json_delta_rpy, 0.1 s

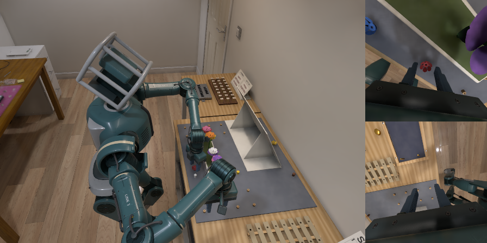R 369 -380 220, 0 0 -100, -100 -3 0, 42. L 365 -36 39, 0 -1 -100, 43 -90 1, 43. Base. Camera 174 -807 1000, 12 76 -64, 99 -14 2

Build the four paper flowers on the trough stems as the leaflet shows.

{"left": {"position": {"x": -0.1, "y": -0.1, "z": -2.3}}}
